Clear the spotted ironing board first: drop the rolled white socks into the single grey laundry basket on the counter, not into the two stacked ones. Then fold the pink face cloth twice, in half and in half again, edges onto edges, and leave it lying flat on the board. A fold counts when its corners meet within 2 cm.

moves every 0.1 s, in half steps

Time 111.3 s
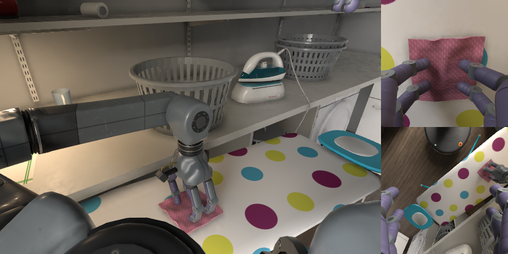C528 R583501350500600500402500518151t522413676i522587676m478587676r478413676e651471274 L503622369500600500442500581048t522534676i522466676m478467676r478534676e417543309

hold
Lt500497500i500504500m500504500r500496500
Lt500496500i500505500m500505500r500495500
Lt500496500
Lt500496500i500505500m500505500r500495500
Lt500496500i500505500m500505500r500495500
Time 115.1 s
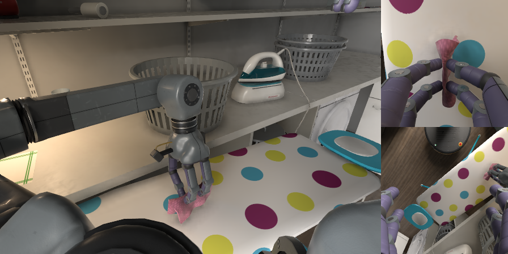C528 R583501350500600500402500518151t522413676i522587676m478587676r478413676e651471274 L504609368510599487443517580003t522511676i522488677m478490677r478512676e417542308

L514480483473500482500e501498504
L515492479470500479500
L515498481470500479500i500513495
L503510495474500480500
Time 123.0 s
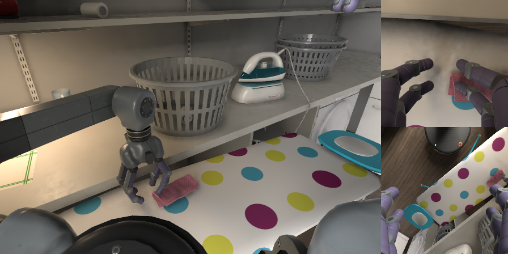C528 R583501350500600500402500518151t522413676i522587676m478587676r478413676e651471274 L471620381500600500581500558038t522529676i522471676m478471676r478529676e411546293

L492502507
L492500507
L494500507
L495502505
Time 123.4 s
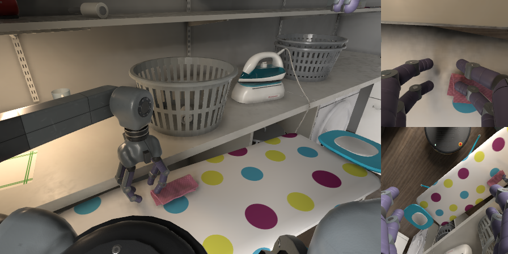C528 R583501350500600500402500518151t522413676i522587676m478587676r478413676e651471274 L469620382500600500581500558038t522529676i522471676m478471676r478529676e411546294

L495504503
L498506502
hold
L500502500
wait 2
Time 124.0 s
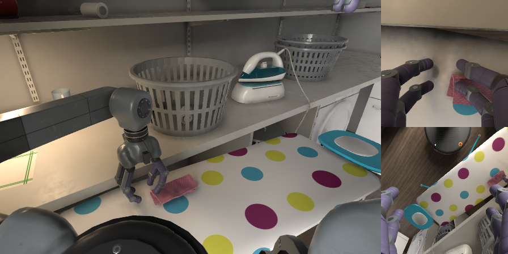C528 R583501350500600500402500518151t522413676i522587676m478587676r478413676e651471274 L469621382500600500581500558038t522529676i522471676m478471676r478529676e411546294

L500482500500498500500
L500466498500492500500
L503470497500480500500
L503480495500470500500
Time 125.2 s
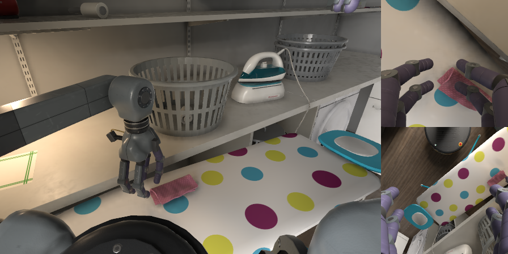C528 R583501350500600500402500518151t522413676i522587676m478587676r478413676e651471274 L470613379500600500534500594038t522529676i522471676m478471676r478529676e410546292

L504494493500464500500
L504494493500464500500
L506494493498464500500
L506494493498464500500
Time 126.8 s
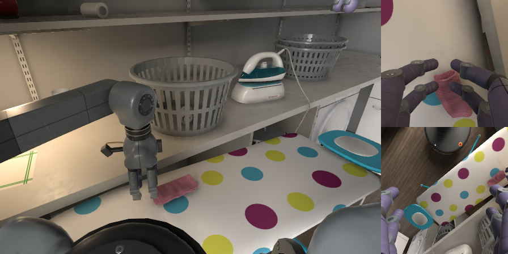C528 R583501350500600500402500518151t522413676i522587676m478587676r478413676e651471274 L472615377499600505485495599020t522519676i522480675m478480675r478519675e410547288

L500514500508504502500t500499500i500500501r500499500
L500512500506502501500t500491497i500512496m500513496r500487496
L498506500t500499500i500502500m500502500r500499500
Lt500496499i500507498m500506498r500493498
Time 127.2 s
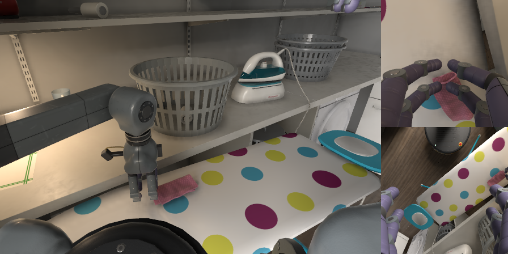C528 R583501350500600500402500518151t522413676i522587676m478587676r478413676e651471274 L472617377499600509487491599010t522514675i522485674m478486674r478513674e409547286

L500500500t500504502i500496502m500495502r500506502
hold
L502500500502502500500t500503501
L500508498504506501500r500502501
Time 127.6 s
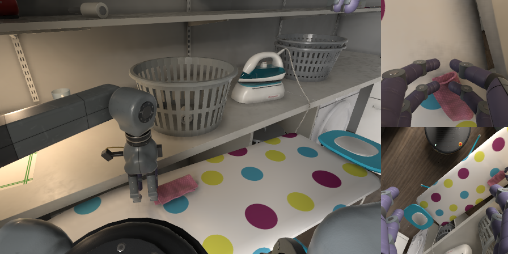C528 R583501350500600500402500518151t522413676i522587676m478587676r478413676e651471274 L472617377499600510487490599015t522517676i522483675m478483675r478517676e409547286

L500514498506512499500
L500516498504512499500
L498514498502508500500
L500514500
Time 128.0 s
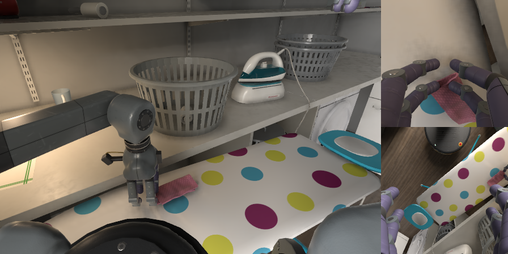C528 R583501350500600500402500518151t522413676i522587676m478587676r478413676e651471274 L472621377500599513495487599016t522517676i522482676m478482676r478518676e409547284

L500512500
L500506500
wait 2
Lm500500501
Lt500505500i500496500m500495501r500505500
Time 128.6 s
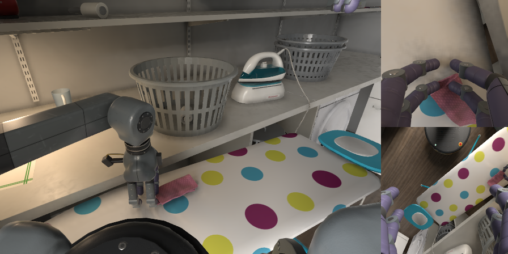C528 R583501350500600500402500518151t522413676i522587676m478587676r478413676e651471274 L472622377500599513495487599016t522517676i522482676m478483675r478518676e409547284

Lt500508500i500492501m500490501r500510500
Lm500488501r500511500
Li500495500m500488501r500510500
Lm500489501r500507500
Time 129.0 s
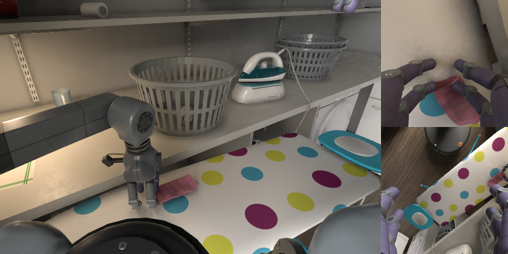C528 R583501350500600500402500518151t522413676i522587676m478587676r478413676e651471274 L472622377500599513495487599030t522525676i522476676m478477675r478526676e409547284

hold
Lm500492502
Lm500493502r500501500
Lr500499500
hold
Lm500494502r500496500
hold
L500498500m500495503
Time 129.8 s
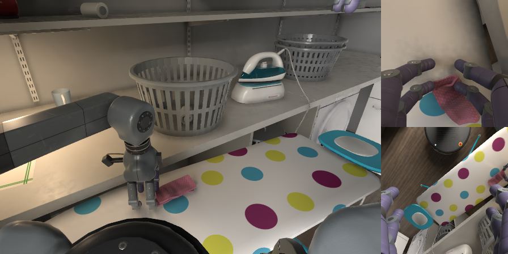C528 R583501350500600500402500518151t522413676i522587676m478587676r478413676e651471274 L472621377500599513495487599032t522525676i522475676m478473675r478527675e409547284

L500490500
L500472500502502500500
L502456500500504500500m500499501
L509456504498516502500m500504499
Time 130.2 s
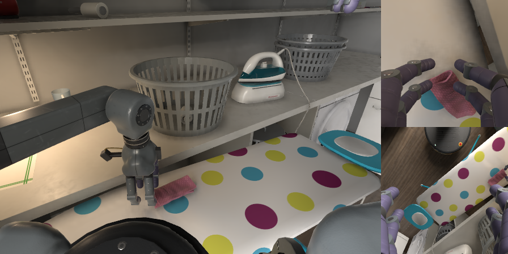C528 R583501350500600500402500518151t522413676i522587676m478587676r478413676e651471274 L472617377500599513496487599032t522525676i522474676m478469678r478526675e409547283

L517464508497528503500m500506498
L520474513497532503500
L520480513496534501500
L520482511496536501500
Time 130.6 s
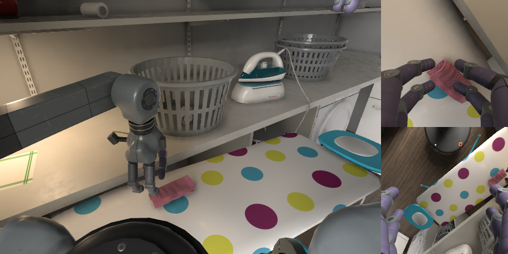C528 R583501350500600500402500518151t522413676i522587676m478587676r478413676e651471274 L476610379501599510520490597032t522525676i522474676m478474676r478526675e410546289

L520482511495536503500
L522482511495536503500
L520482511496536501500
L520482511498536502500
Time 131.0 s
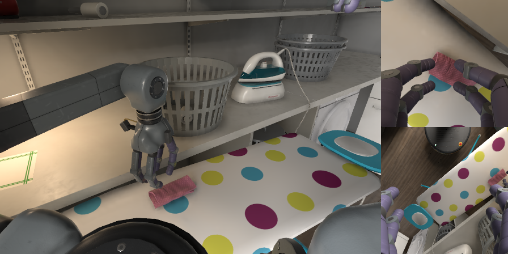C528 R583501350500600500402500518151t522413676i522587676m478587676r478413676e651471274 L480606381502600506547494588032t522525676i522474676m478474676r478526675e412545296

L520482511498534502500
L520482511495534503500
L520482511495536503500
L522482513496536501500
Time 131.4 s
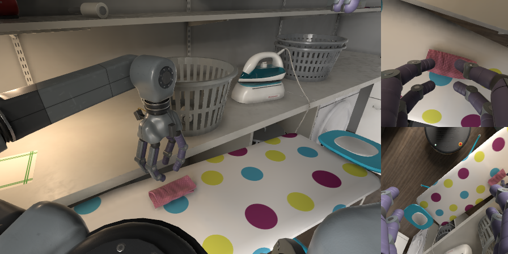C528 R583501350500600500402500518151t522413676i522587676m478587676r478413676e651471274 L485602384501600503569497573032t522525676i522474676m478474676r478526675e414544303

L522482511498534502500e514488528
L519484508498530502500e513488525
L515486507498526502500e510492521
L509494504498516502500
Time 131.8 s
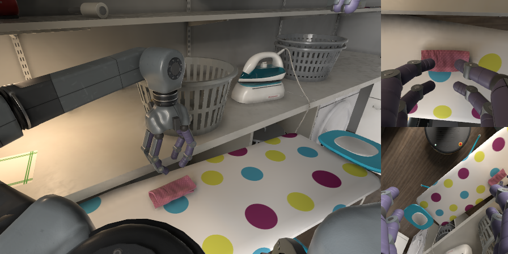C528 R583501350500600500402500518151t522413676i522587676m478587676r478413676e651471274 L489598386500600500584500554032t522525676i522474676m478474676r478526675e417542308

hold
hold
hold
L497520497500496500500t500503500i500497500m500497500r500503500
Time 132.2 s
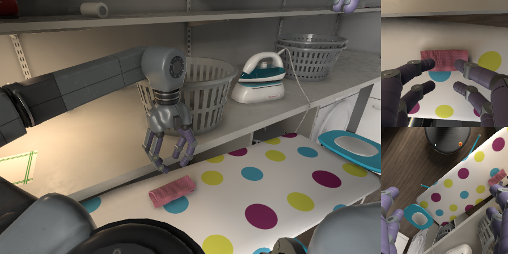C528 R583501350500600500402500518151t522413676i522587676m478587676r478413676e651471274 L489598386500600500585500552032t522525676i522474676m478474676r478526675e417542309

L493544494500492500500
L489558493500490500500
L489562493500490500500
L492556492500490500500
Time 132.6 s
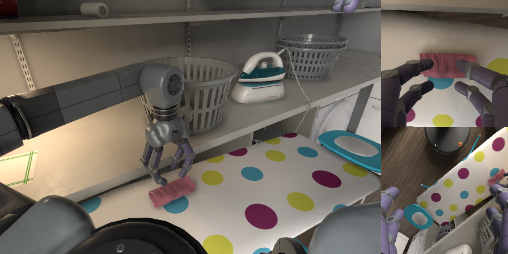C528 R583501350500600500402500518151t522413676i522587676m478587676r478413676e651471274 L487609385500600499581500558037t522528676i522472676m478471676r478529675e416544307

L495546495502492500500
L497536497
L498528498
L500526500
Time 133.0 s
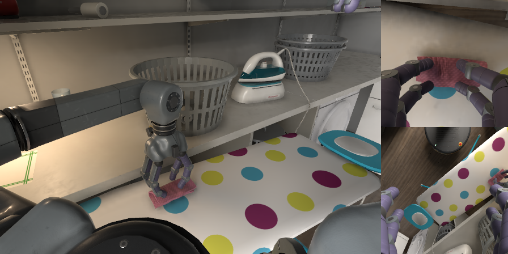C528 R583501350500600500402500518151t522413676i522587676m478587676r478413676e651471274 L486618384500600500579500561038t522528676i522472676m478471676r478529676e415545306

L500524500
L500514500
hold
Lr500500501
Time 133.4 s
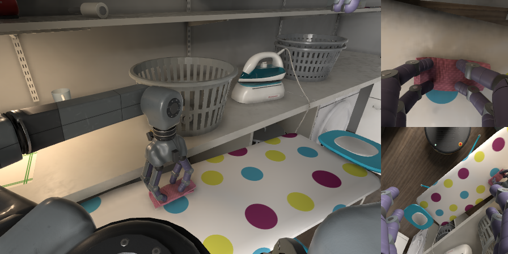C528 R583501350500600500402500518151t522413676i522587676m478587676r478413676e651471274 L486621384500600500579500561038t522528676i522472676m478471676r478529675e415546306

hold
Lt500496500i500504500m500504500r500497501
Lt500495500m500505500r500495500
Lt500495500i500505500m500505500r500495500
Lt500495500i500505500m500505500r500494500
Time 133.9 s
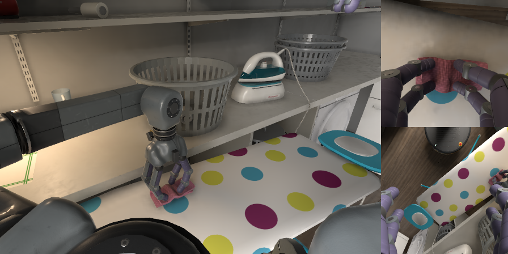C528 R583501350500600500402500518151t522413676i522587676m478587676r478413676e651471274 L486621384500600500579500561029t522523676i522475676m478475676r478525676e415546306

Lt500495500i500505500m500505500r500495500
Lt500495500i500505500m500505500r500495500
Lt500495500i500505500m500505500r500494500
Lt500495500i500505500m500505500r500495500
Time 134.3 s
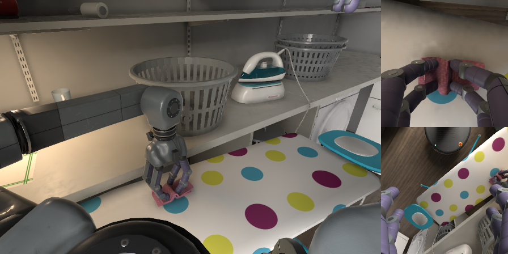C528 R583501350500600500402500518151t522413676i522587676m478587676r478413676e651471274 L486621384500600500579500561017t522517676i522481676m478480676r478519676e415546306

Lt500495500i500505500m500505500r500495500
Lt500495500i500505500m500505500r500494500
Lt500495500i500505500m500505500
Lt500495500i500505500m500505500r500494500
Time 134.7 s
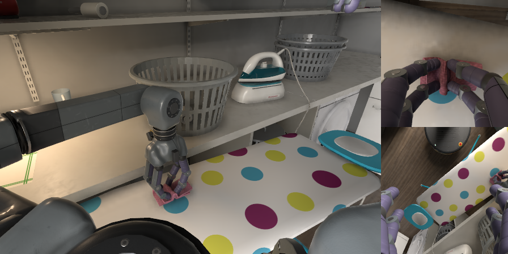C528 R583501350500600500402500518151t522413676i522587676m478587676r478413676e651471274 L486621384500600500579500561010t522513676i522484677m478484676r478515677e415546306

Lt500494500i500506500m500506500r500494500
Lt500494499i500507499m500507499r500493499
Lt500493499i500504499m500504499r500492499
Lt500495498i500508497m500507497r500493497
Lt500495497i500510496m500509496r500491496
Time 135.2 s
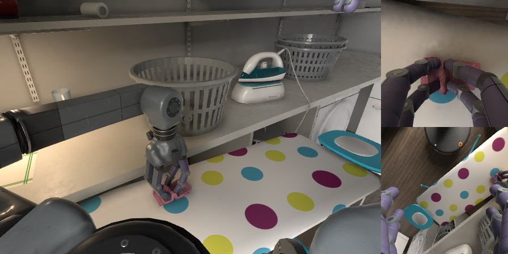C528 R584501350500600500402500518151t522413676i522587676m478587676r478413676e651471274 L486621384500600500579500561005t522508676i522484678m478484677r478512677e415546306

Lm500510496
Lt500495498m500510497r500492497
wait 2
L500480500495500505500t500493497i500513495m500513495r500488496
L502454500492500510500t500492497i500514495m500514495
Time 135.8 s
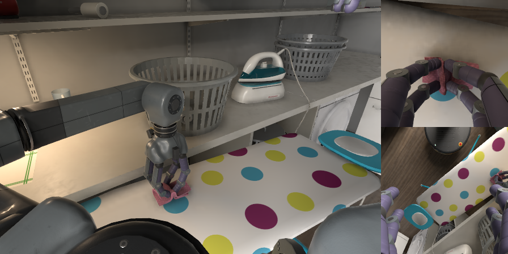C528 R583501350500600500402500518151t522413676i522587676m478587676r478413676e651471274 L486618384497600498579503561004t522508676i522485677m478485677r478511677e416546307

L504438501489500512500i500514495r500487495
L500436500488500516500e522480538
L493454494483500521500e523480542
L484472488480500526500e525484543
